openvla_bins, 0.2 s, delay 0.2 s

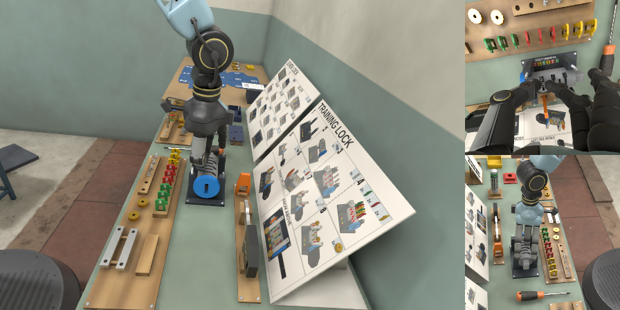R -76 13 669, -11 80 59, 19 -57 80, 5, tips 0 -14 176, 30 94 177, 0 14 178, -30 94 176. Camera 487, 12 -83 -54

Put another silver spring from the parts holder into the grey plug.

128 128 128 128 128 128 18 128 125 128 128 128 128 128 130 128 128 128 128
